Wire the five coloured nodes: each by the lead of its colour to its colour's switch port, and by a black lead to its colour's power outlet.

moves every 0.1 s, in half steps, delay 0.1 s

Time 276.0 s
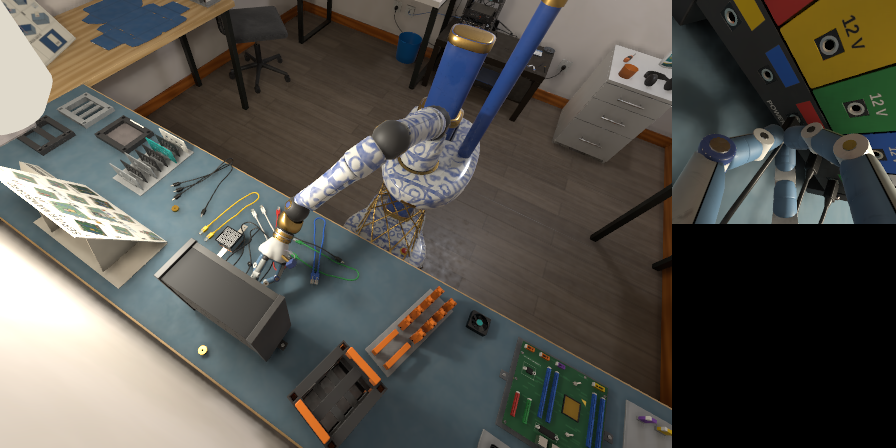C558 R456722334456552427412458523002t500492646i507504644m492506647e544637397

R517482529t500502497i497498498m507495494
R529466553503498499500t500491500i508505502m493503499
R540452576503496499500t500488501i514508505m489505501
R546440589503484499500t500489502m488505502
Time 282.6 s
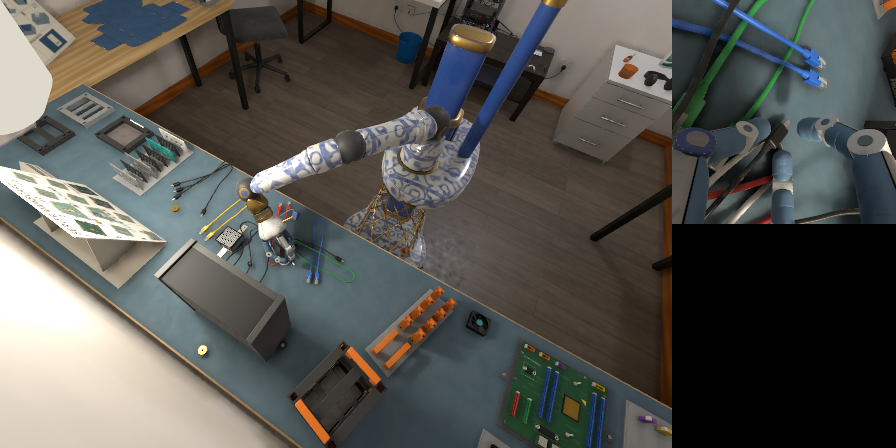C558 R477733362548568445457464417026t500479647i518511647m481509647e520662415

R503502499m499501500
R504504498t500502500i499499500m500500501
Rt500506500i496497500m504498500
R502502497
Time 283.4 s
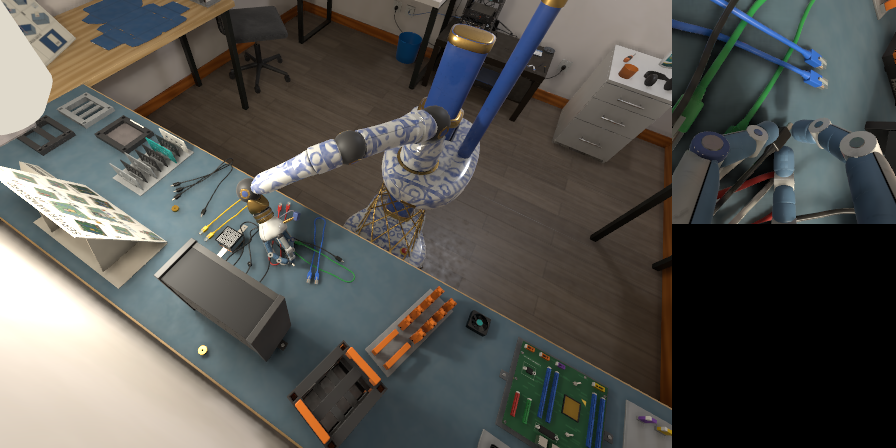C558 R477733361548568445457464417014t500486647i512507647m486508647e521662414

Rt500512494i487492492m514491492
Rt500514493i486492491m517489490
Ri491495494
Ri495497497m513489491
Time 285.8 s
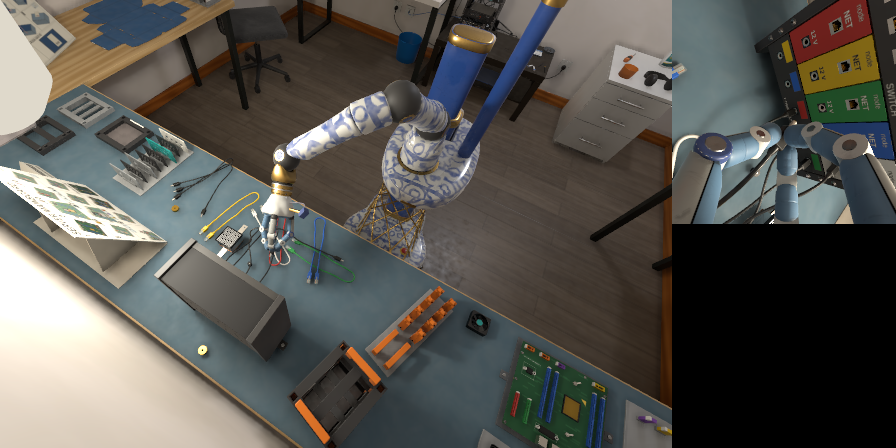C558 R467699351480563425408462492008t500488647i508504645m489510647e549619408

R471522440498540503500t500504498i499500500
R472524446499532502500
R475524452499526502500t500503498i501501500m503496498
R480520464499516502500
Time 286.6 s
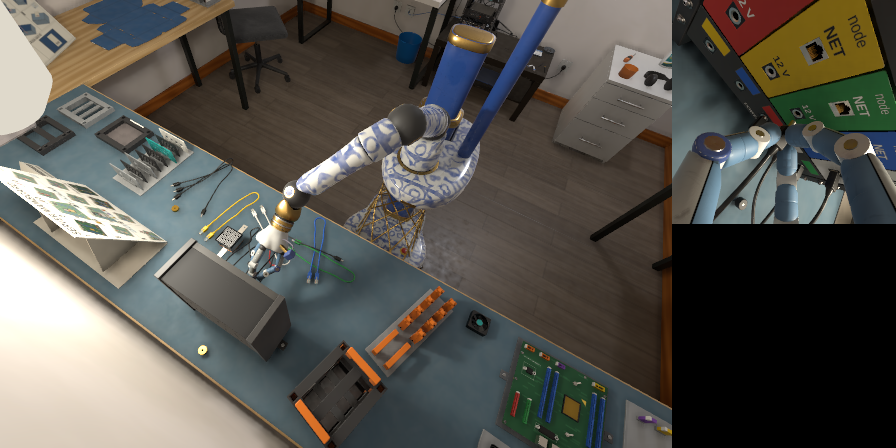C558 R457706335456561434411460522007t500489647i507504644m489510647e551627399

Rt500507497i497499499m508492495
Ri500500501m506492496
Rt500506497
R499500497501502498500t500504498i502501501m504493497
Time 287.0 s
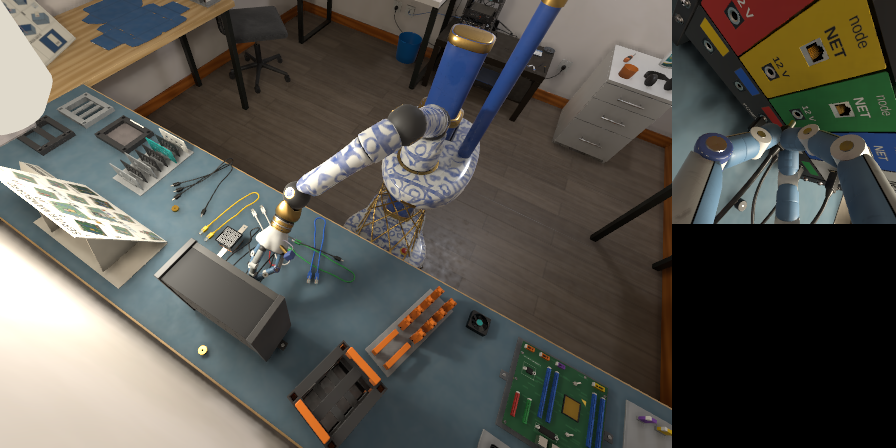C558 R457706335456561434411460522005t500489646i505503643m490510646e551627399

R497500489508508495500t500503498i503501501m502494498
R494500482510510495500t500503499i503502502
R496498488507508497500i502501501
Rt500505498i500500499m504494497
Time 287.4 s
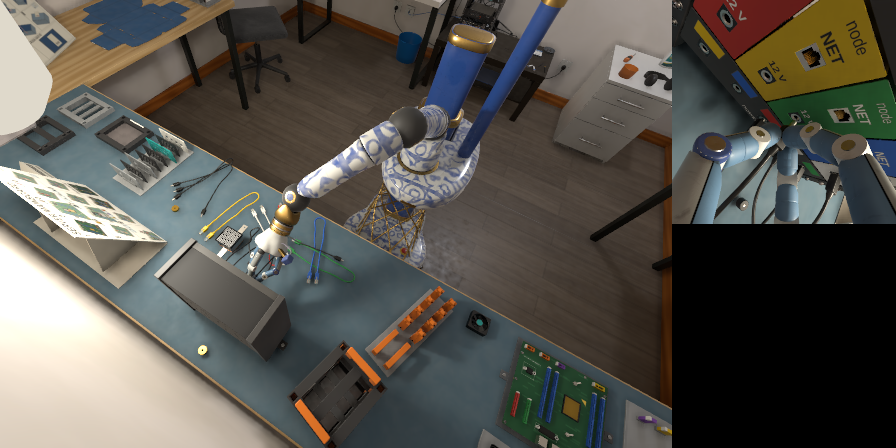C558 R457707333455566439411462525008t500488647i508504645m489510647e552628397

Rt500504498i500500499m503495498
Ri501500500
R500500500501498498500t500504498i500500501m504495498
R498498499505492496500t500506497i498499499m506494496
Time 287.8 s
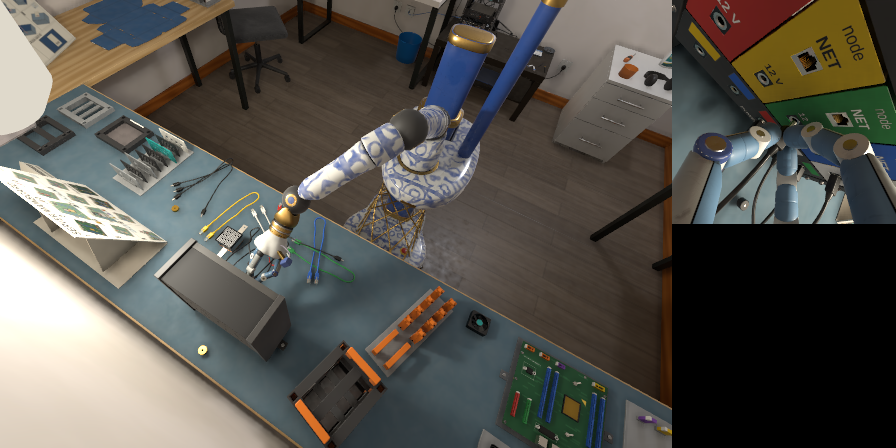C558 R457706333454566440411462526008t500488647i508504644m489510647e552628397

R497498501509488494500
Rt500505498i498499499
Rt500505498m505493497
Rt500506497i498499499m506492496
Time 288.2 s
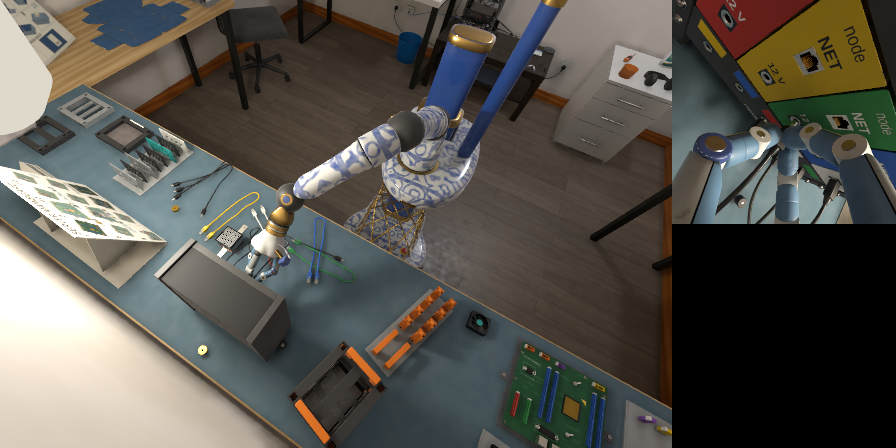C558 R456706333460570441409464519006t500489646i506503643m490510646e550630397

Ri499500500
Rt500505497i500501500m505493497
R498500499501502498500t500505498
R498500496501504498500i501500500
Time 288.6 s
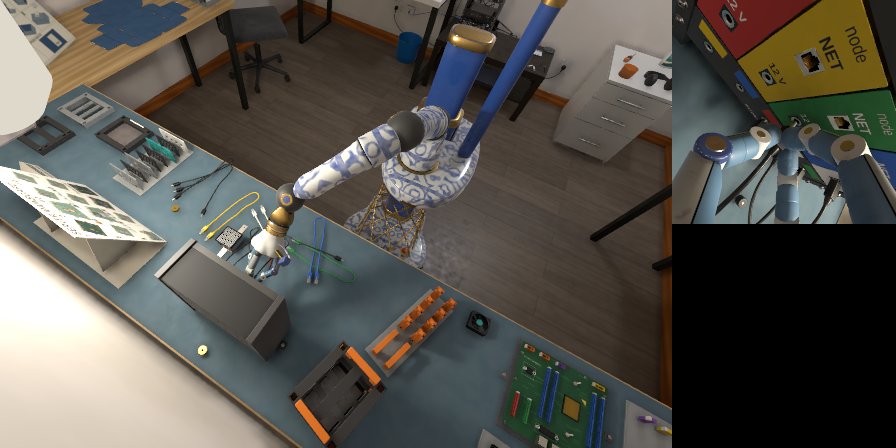C558 R456706333460570441409464519006t500489646i505503643m489510646e550630397

Ri499499499m506492496
R498498496i500499500
R496500495m505493497
R495502492i501501501m504494497
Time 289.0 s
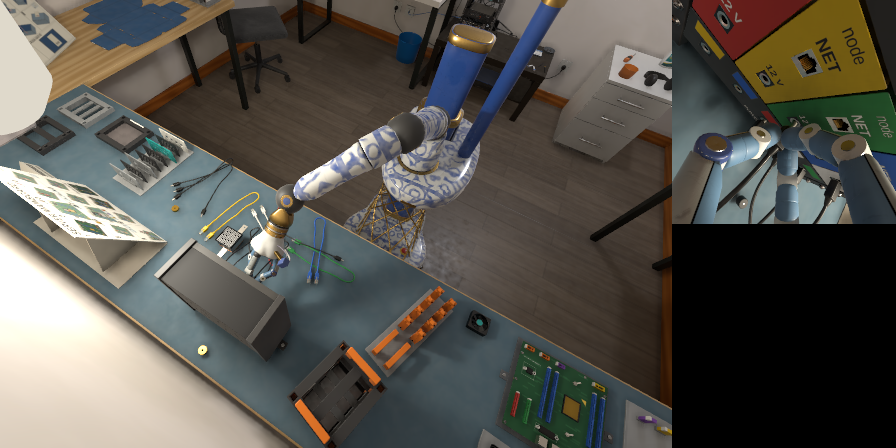C558 R456706332459570442409464521006t500489647i505503643m489510646e551631396

R495502492499500502500t500504498i501501501
R495502492496500502500i502501501m504495498
R496502491495500504500
R496502491495500504500t500505498i499500500m506495498
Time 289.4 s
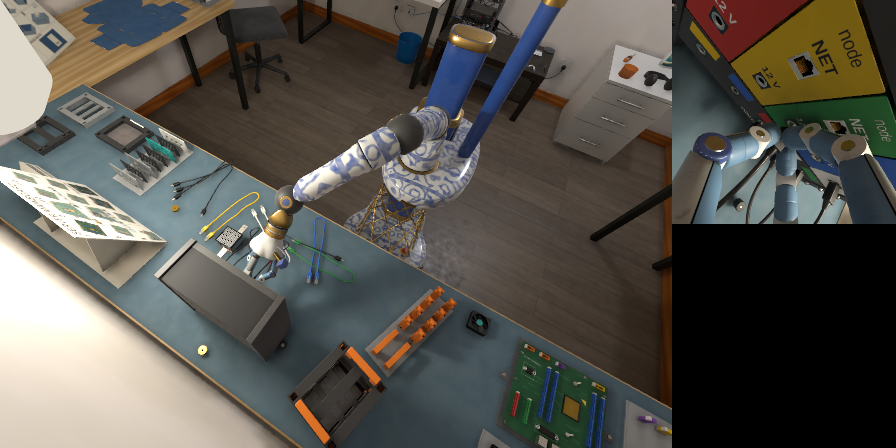C558 R455707331459569441409464521007t500488647i507504644m488509647e550631396

R495502492t500506497i498499499m507495496
Rm507495496
Rt500505498i500500499m506496497
Rt500505498m506495497
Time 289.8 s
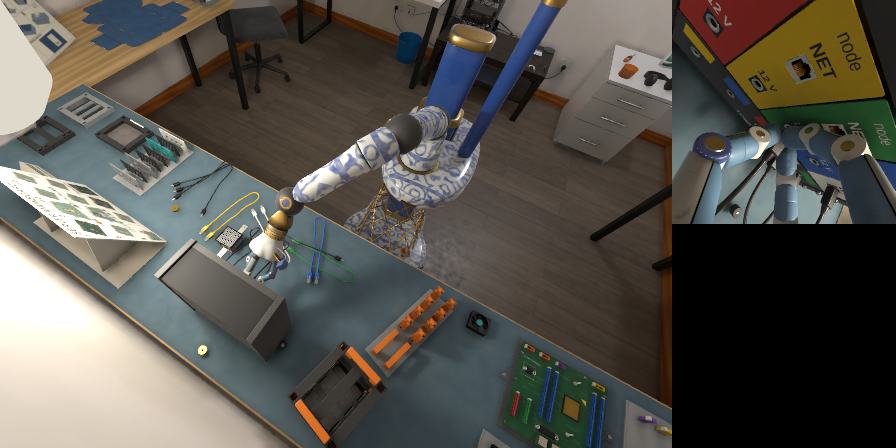C558 R455707330458568440410463522006t500489646i505503643m489509646e549632396

Rt500507497i498499499m508494496
Rt500508496i497498499m509493495
R499500494t500511495i494496497m513491493
R497500493494500501500t500513493i492495494m516490490
R497500493492500505500i492495494
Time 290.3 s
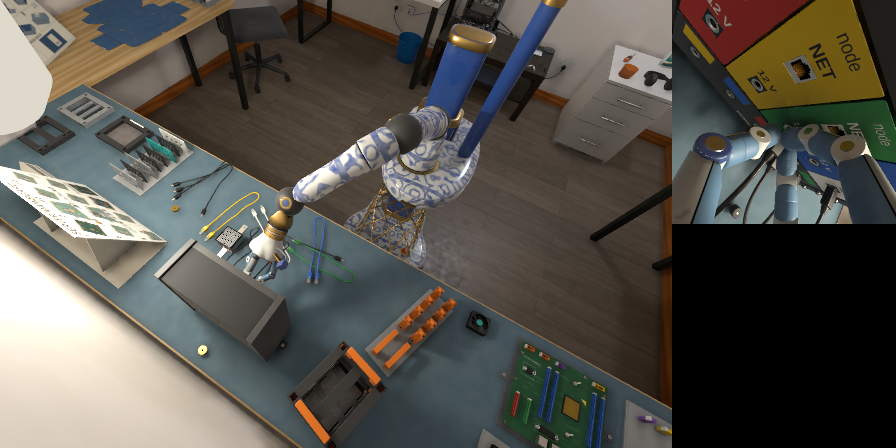C558 R455707330458567439410463522004t500489646i504503643m489509646e549631397

R496502495492500505500m516489490
R497502493492500505500i493496496
hold
hold
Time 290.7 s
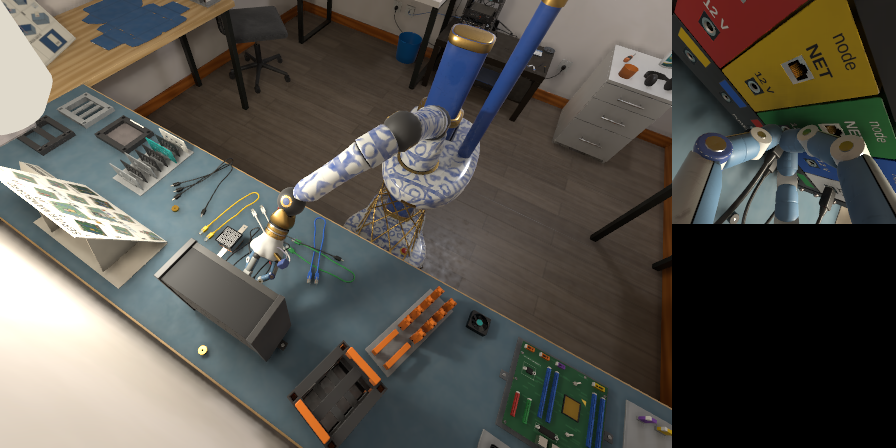C558 R454706330455563436411461524003t500490646i503502642m490510646e549630398

hold
hold
R496504491
hold
hold
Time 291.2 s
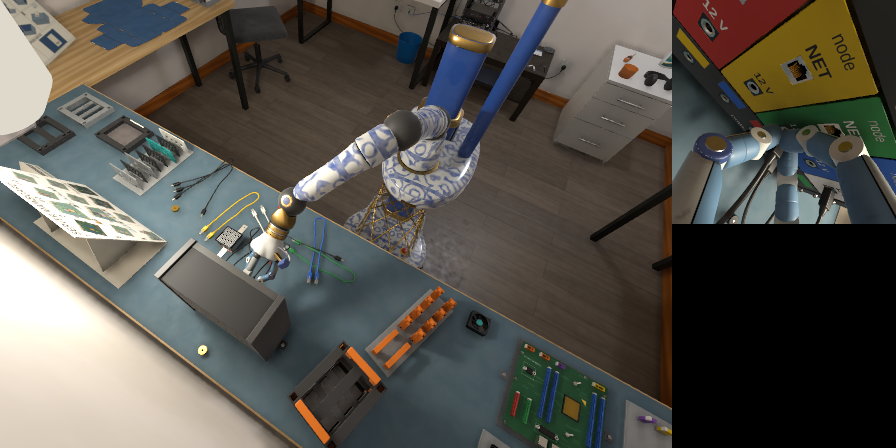C558 R454706330455562436411461524003t500490646i503502642m490510646e549631398

R498502496t500509496i496497497m512491493
R500500500t500503499i498499499m504497498
R501500503t500499500i501500500m499500500
R502502504t500499500i501501500m499500500
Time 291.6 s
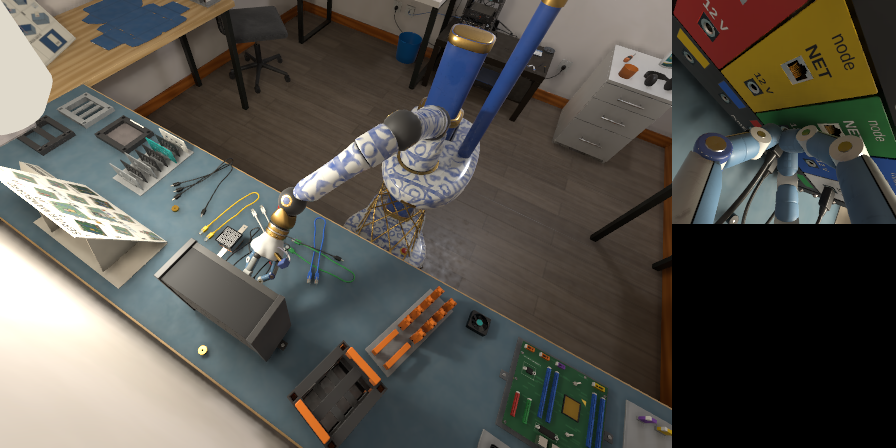C558 R455706330455562436411461524005t500489646i503502642m488511647e549630398

R505506510493496503500t500498499i502501500m499500499
R507508519490494505500t500498499i503502500m498501499
R508512521488494509500t500494500i507504502m495502500
R507512516488494509500t500493500i510505503m495501500
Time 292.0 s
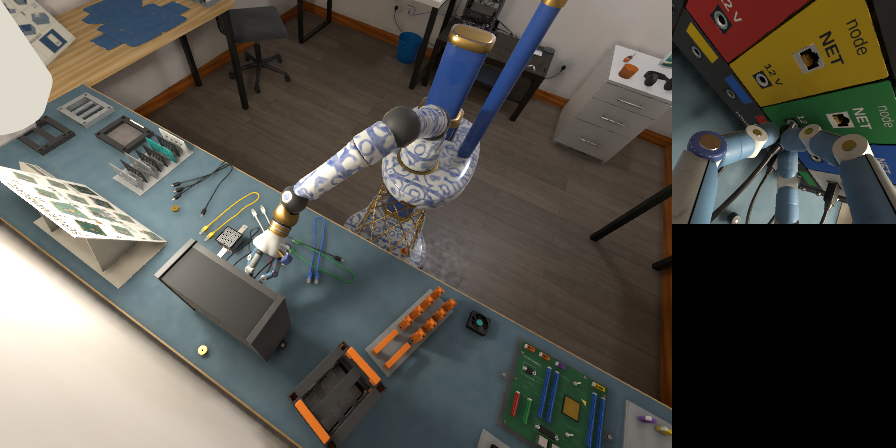C558 R456708333455557431412459523012t500485646i507504642m486512646e548629400

R504508509t500494501i509505504m497499501
Rt500498501i507504503
Rm500498501
R500500500t500502500i499499501m502498500
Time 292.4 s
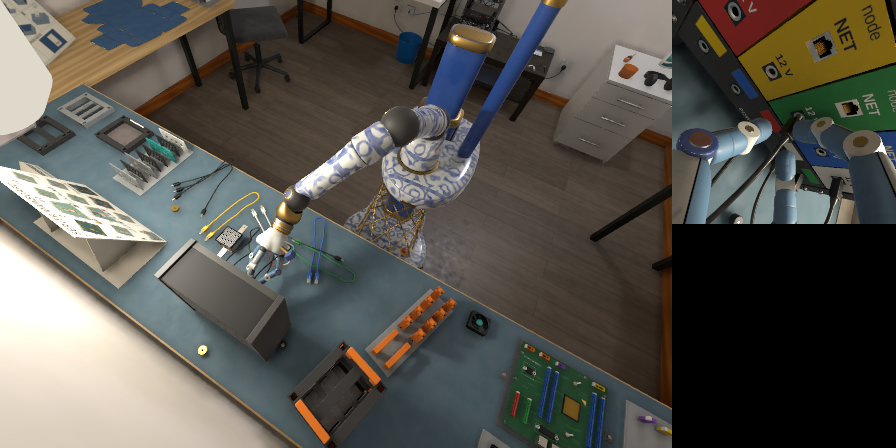C558 R456709334455553428412458523024t500480647i516509646m483511647e547629400

Rt500506500i497498501m505496500
Ri496498500
Rt500505500i495497500m505497500
Rt500505500i495497500m505497500
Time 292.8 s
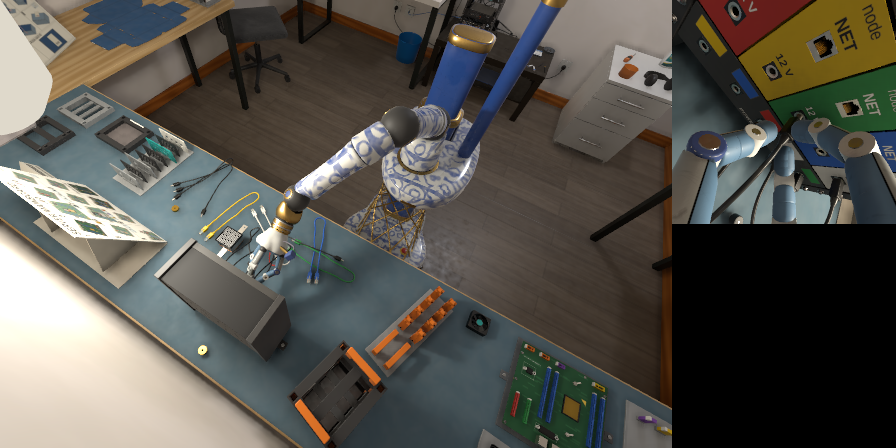C558 R456709334455553428412458523013t500486647i513507647m488507647e547629400

Rt500505500i499500500m505497500
Rt500505500m505497499
Rt500503498i493496497m505497497
Rt500507496i488493495m510494494
Rt500508496i488493495m511493494
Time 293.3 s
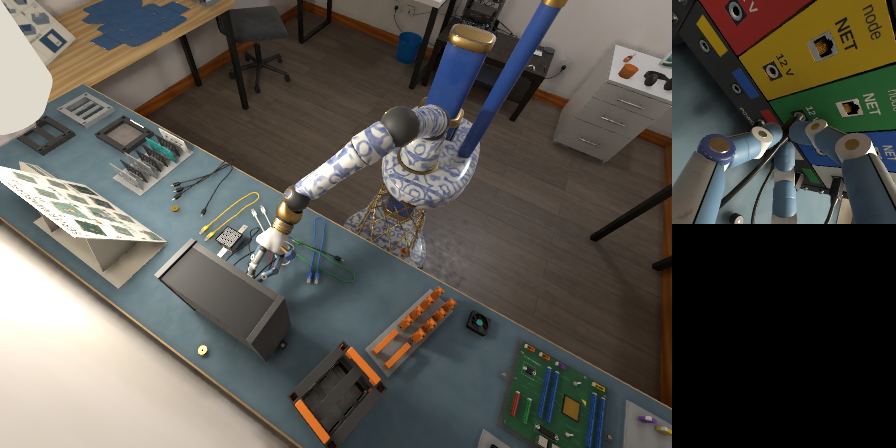C558 R456709334455553428412458523007t500489647i510506647m491506647e547629400

Rt500507497i491494495m509495495
hold
hold
R498498499
R499494497
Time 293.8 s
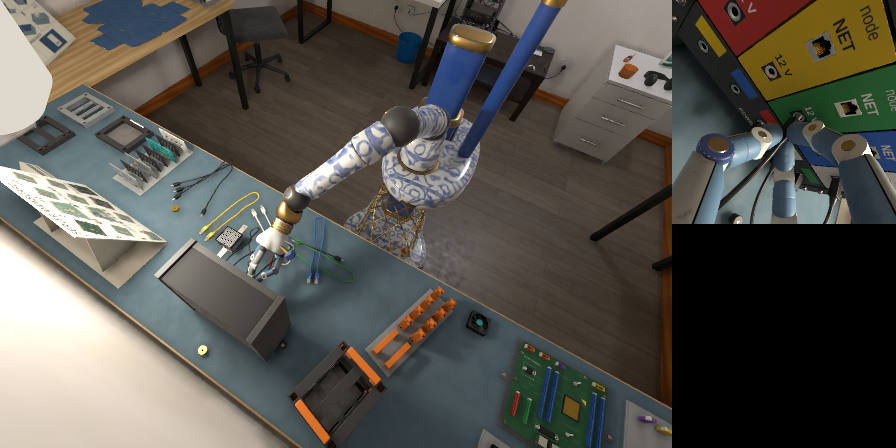C558 R456708334455553428412458523006t500490647i510506647m491505647e547629400

R498494496
R495496492
R495500490
R493500489i492496496
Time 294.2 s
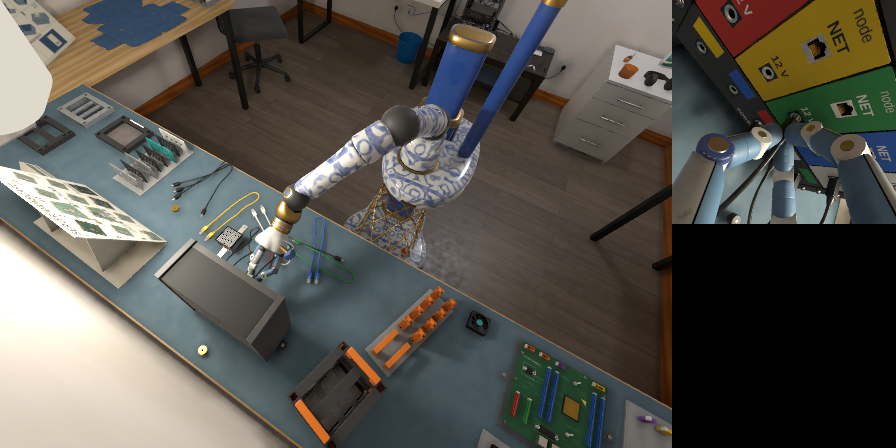C558 R456708334455554428412458523005t500490647i508504646m491505647e547629400

R492502486
R492502486
R492502483499500502500
R490502482
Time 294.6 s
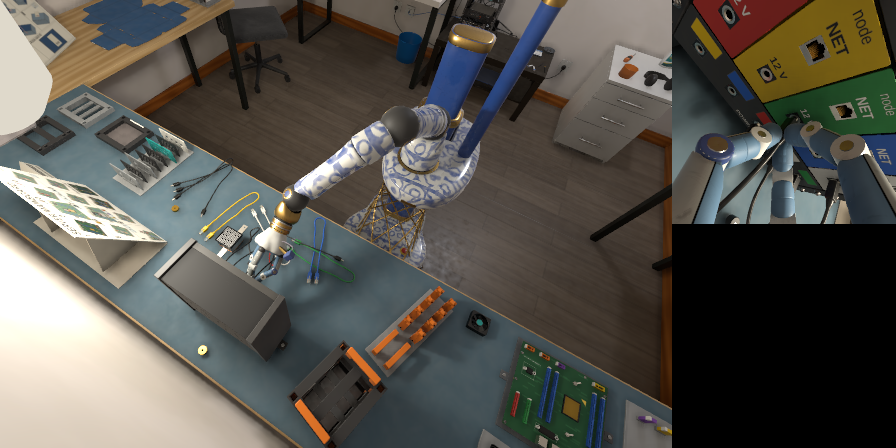C558 R456708333455553428412458523005t500489647i508504646m490504647e547630400

hold
hold
hold
R498502496
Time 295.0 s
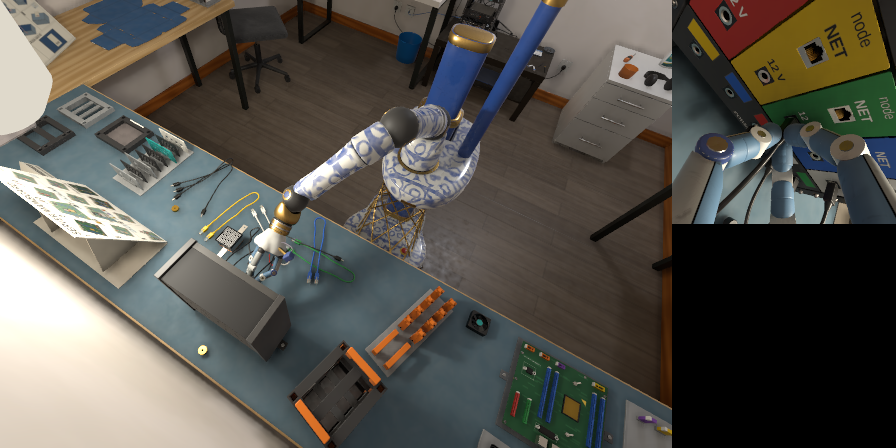C558 R455708333455553428412458523005t500489647i508504646m490504647e547630400

R502500501
R505500508
R505498510
hold
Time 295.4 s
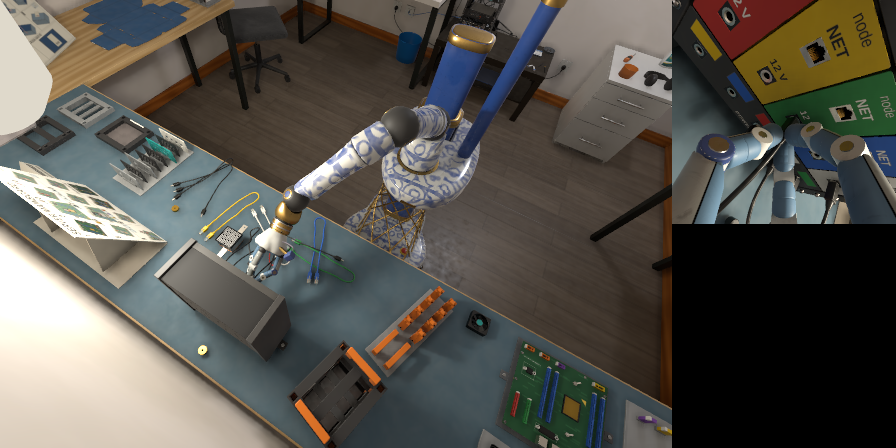C558 R456708333455553428413458523004t500490647i508505646m491506647e547629400

Rt500507496i491494495m510493494
R503500507t500508496i490494494m511492493
Ri489493494m512492493
R505498508t500508495i489493493
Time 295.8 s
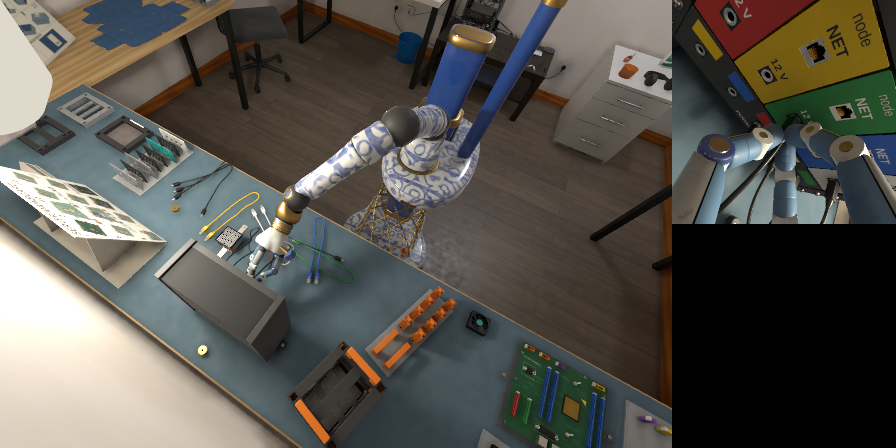C558 R456708333455553428413457523003t500491646i507505646m492506647e548628400

R508492517t500504497i494496496m507495495
R516482531t500495499i503501499m498500498
R529466548t500489501i511506501m490504500
R537460558503500502500t500490501m490505501
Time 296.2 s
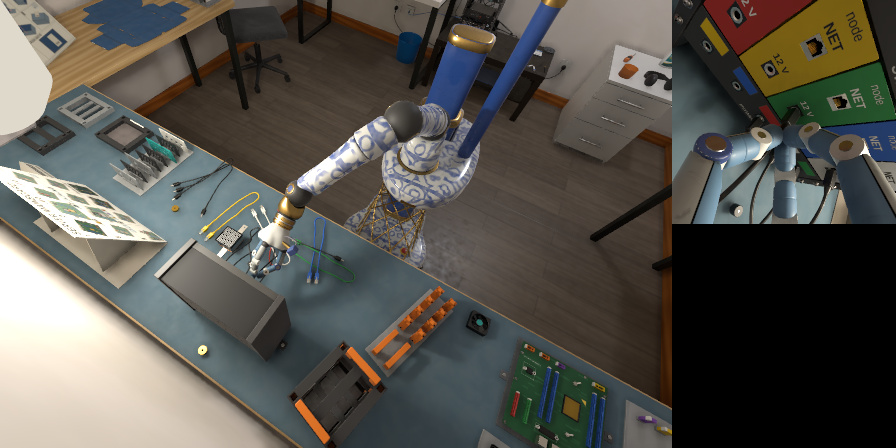C558 R460704339455553428413457524008t500486646i510505645m490506645e550623403

R536482548512498515500
R527514528520498529500
R511544497525500536500
R497562477526502537500i501501500
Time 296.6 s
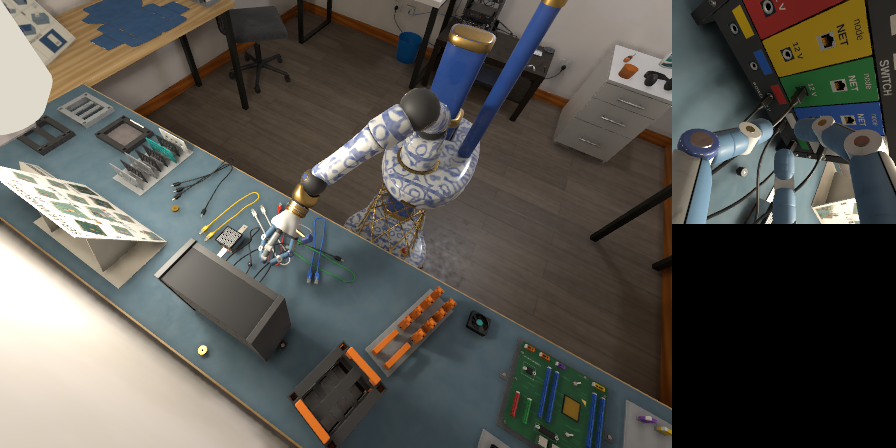C558 R465705345446552434421441517023t500481646i517509646m483510647e559620399

R491564469521502534500
R492554471516500528500
R493538481512500519500
R494526487507500511500
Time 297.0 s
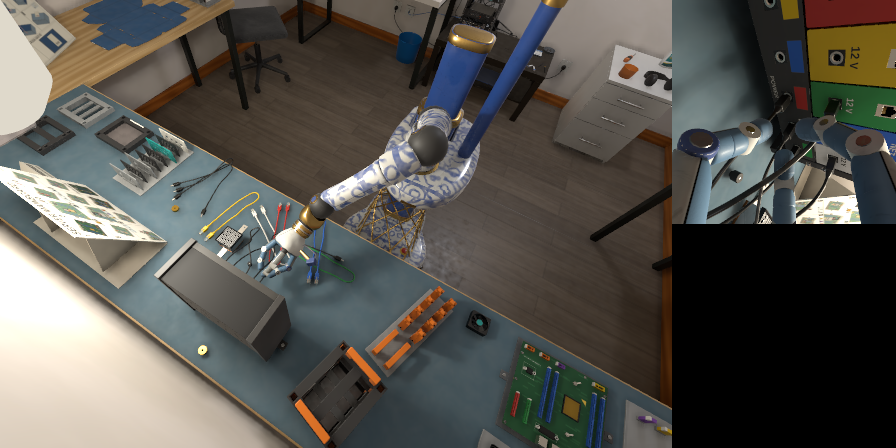C558 R463716340437549440434426509024t500480646i517510646m483510647e564632388

R497514493
hold
hold
hold
R494504491
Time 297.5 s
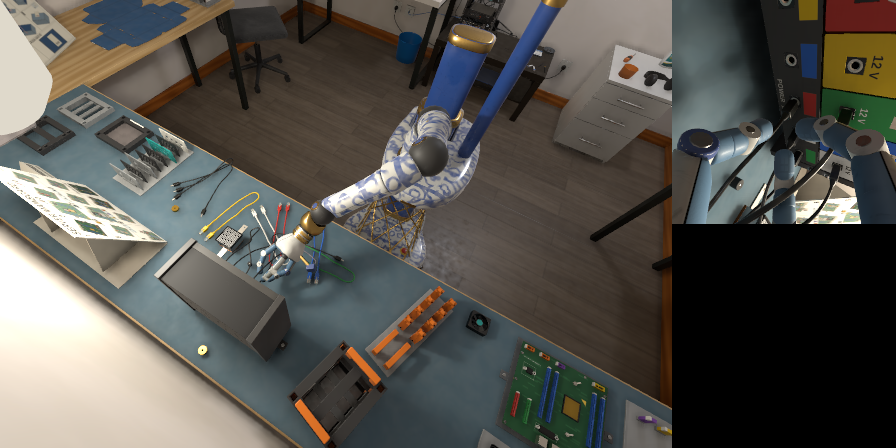C558 R462718339435548441436423508024t500480646i517510646m483510647e565637385

R486508484
R484510481
R487510483
R489506484
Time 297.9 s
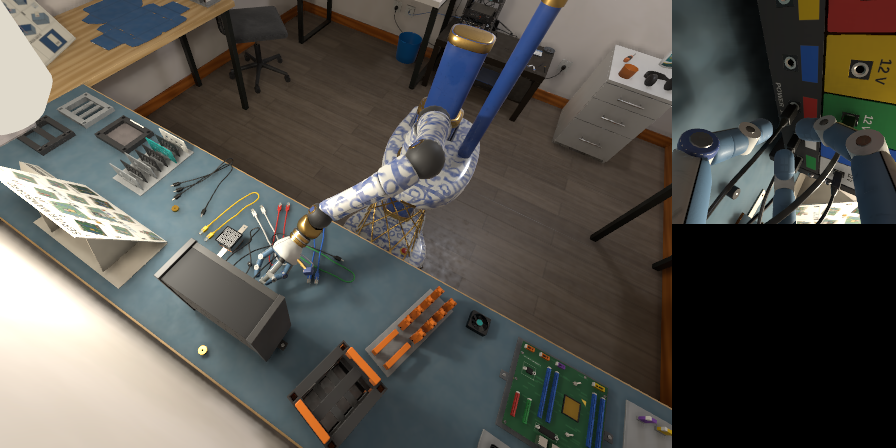C558 R460720336435548441436423508024t500480646i517510646m483510647e564640384

R489506487499498502500
R490506489
R492504490
hold
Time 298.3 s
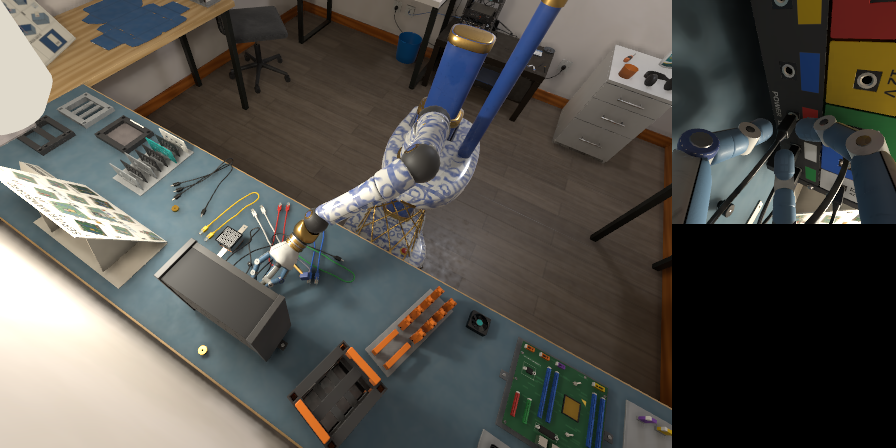C558 R457721333435547440437423507024t500480646i517510646m483510647e561643384

hold
hold
Rt500504500i496498500m504497500
hold
Rt500504500i496498500m504497500
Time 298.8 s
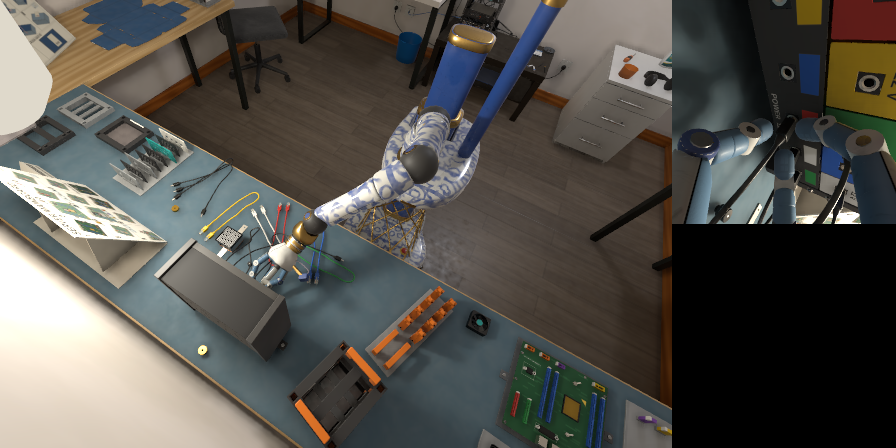C558 R457721333435547440437423507020t500483646i516509646m485509647e561644384

Rt500504500i496498500m505497500
Rt500504500i496498500m505498500
Rt500504500i496498500m505497500
Rt500504500i496497500m501500499
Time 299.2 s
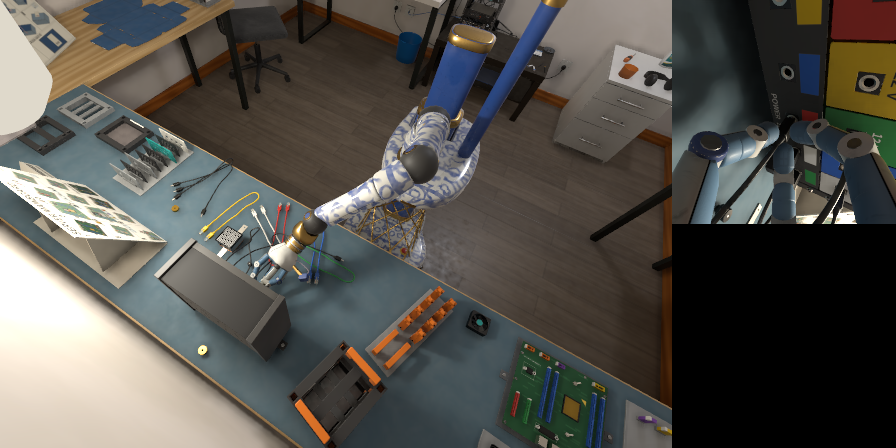C558 R457721333435547440437423507010t500487646i511507647m489506647e561644384

Rt500499500i496497500m500500499
Rt500499500i496497500
Rt500501499i499500499m502499499
Rt500507497i493496495m509495495
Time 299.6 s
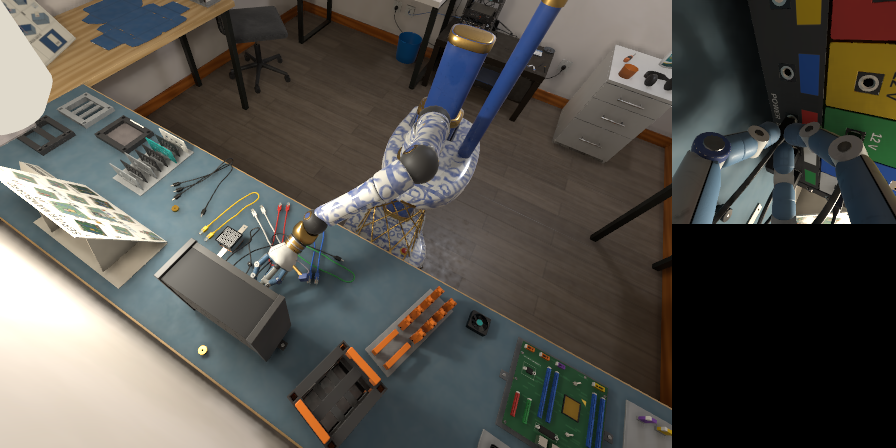C558 R457721333435547440437423508005t500489646i507504646m489506647e561643384

hold
Rt500506498
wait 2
R497502501t500506497i494496496m508495496
R497504501i493495496m509494495
R495504497t500505497i495497497m507496496
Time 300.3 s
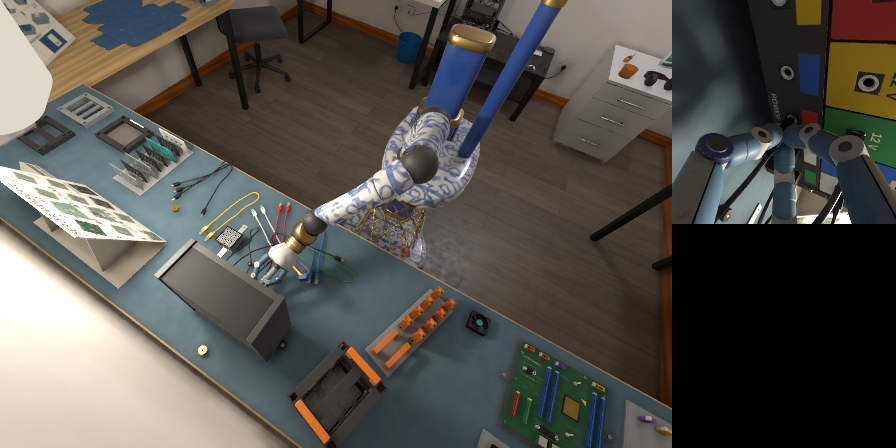C558 R457721333435547440437423508004t500490646i507504646m490506646e561644384

R493504493
R492504490t500505498
R491504488
R491504485
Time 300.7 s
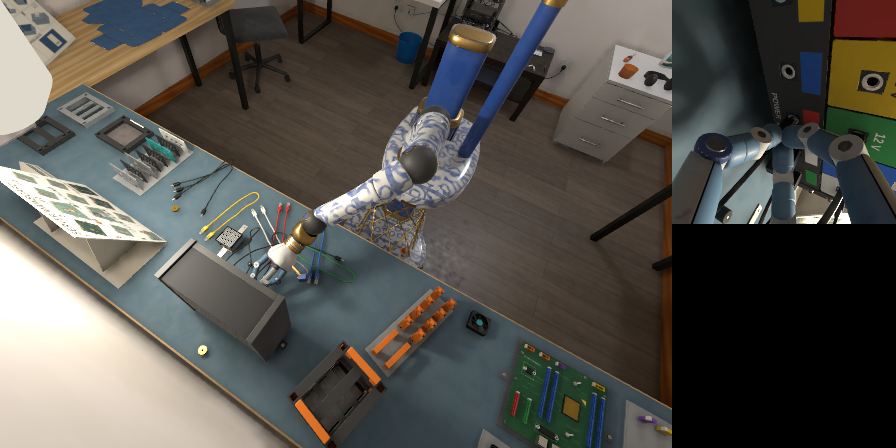C558 R456722333435547440437423507003t500490646i506502644m490505646e561645384

R489504484
R489504484
hold
hold
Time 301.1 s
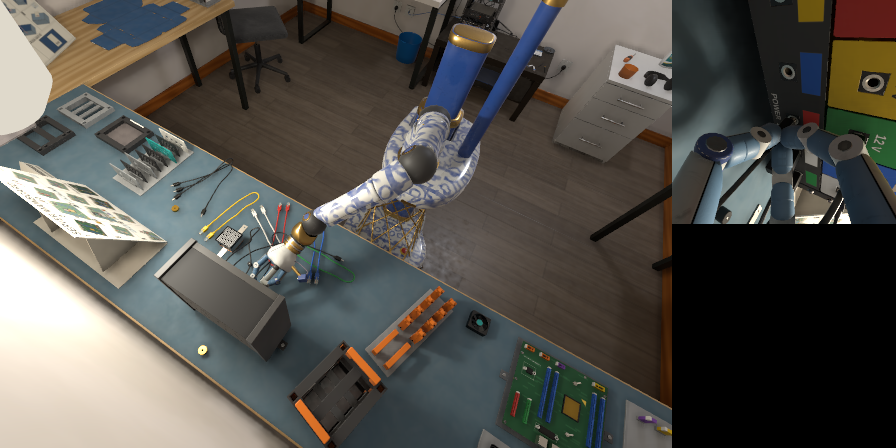C558 R456722332435548441437423507003t500489646i506502644m490504645e560645384

R494502491
R499500497
R502500504
R503500507
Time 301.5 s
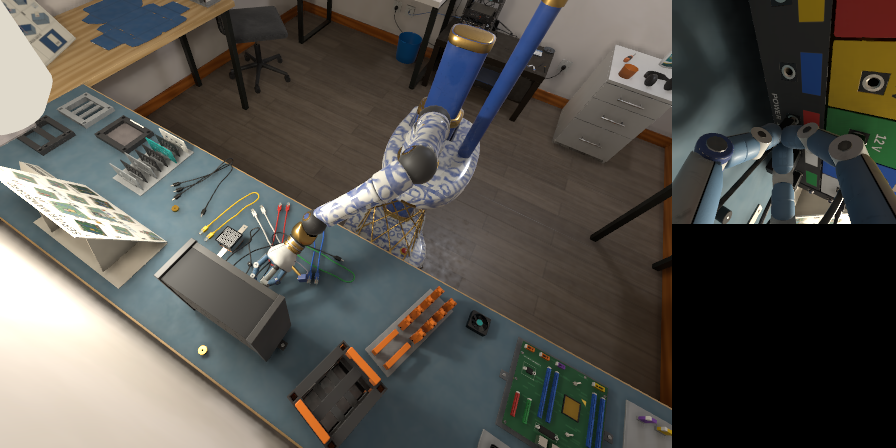C558 R456722333435548440437423507003t500490646i506503645m490505646e561644383

hold
R501500503
Rt500505497i495497497m506496497
Rt500506497i493496497m507495496
Ri492496496m508494496
R498500496t500505498i495497497m506496497
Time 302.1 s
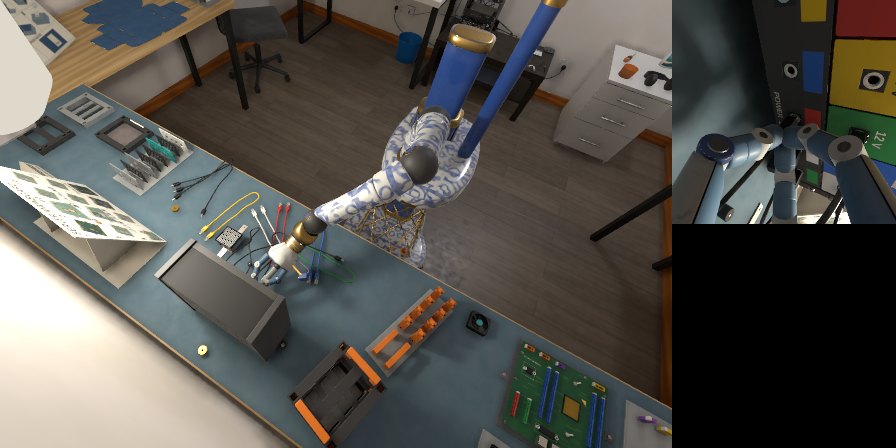C558 R457722333435547440437423508000t500491646i505503645m492505645e561644383

R494500491t500504498i496498497m505496497
R493500489i495498498
R494502487t500506497i494497497m507496496
R492502486i493497497m508496496
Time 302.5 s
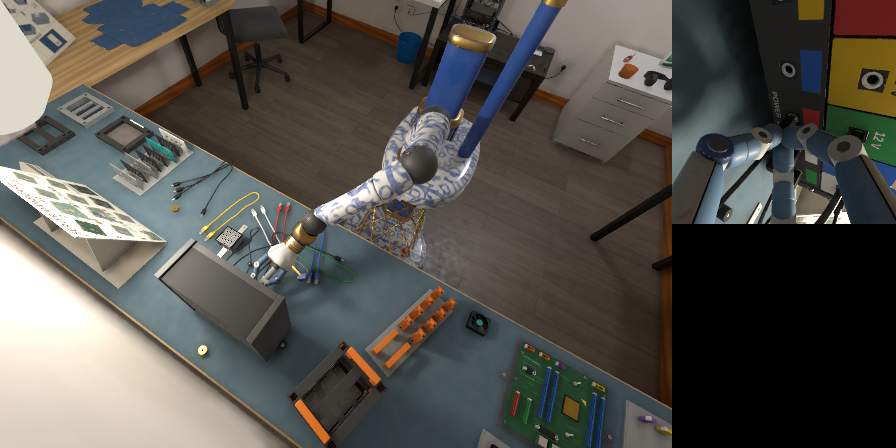C558 R456721333435548441437423508000t500490646i505502645m492504645e561644384

R490504482t500505498i496498498m506497498
R488504481
R488504478
R488504478
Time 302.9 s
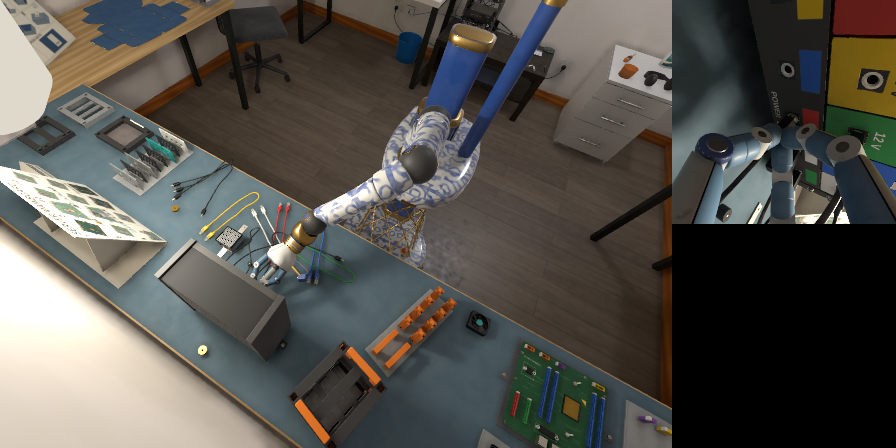C558 R456721333435548441437423507000t500490646i505502645m491503645e561645384

hold
hold
R494502487e491500504
R500502496
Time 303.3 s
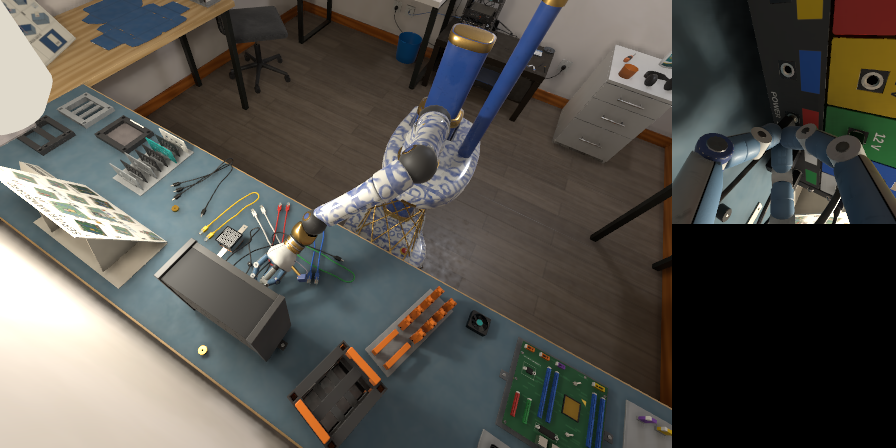C558 R456721333435548441437423507000t500490646i505502645m491503645e560644384

R503502499
R505502503
Rt500506497i495497497m508496496
Rt500506497i493496496m509495495
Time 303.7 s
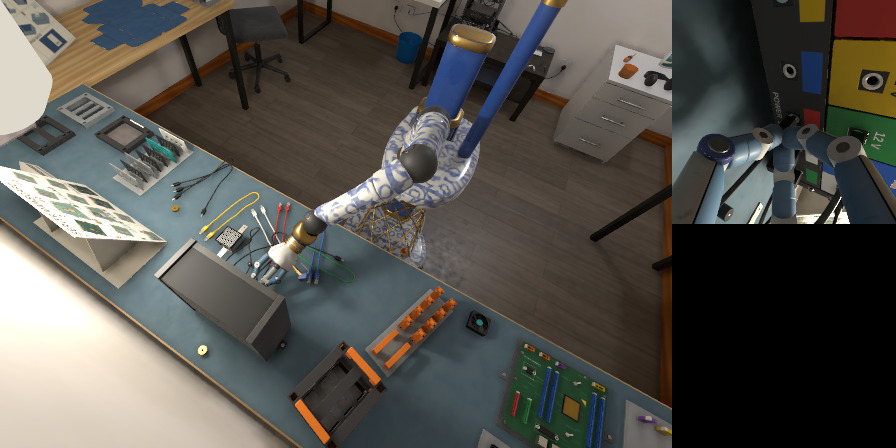C558 R457722333435547440437423507000t500491646i505503645m492505646e561643384

Rt500507496i492495495m510494494
Rt500499501i501500502m499500501
Ri498499502
hold
